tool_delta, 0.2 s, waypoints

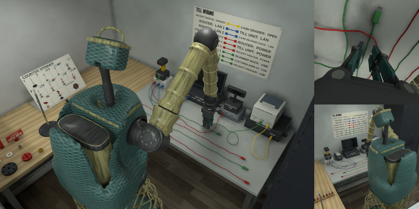R 310 1265 1262, 2 100 -1, -61 0 -80, 23. Base. Camera 1314, -2 65 76, 100 3 0

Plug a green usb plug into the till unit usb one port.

R492499519500499501500 B500500500
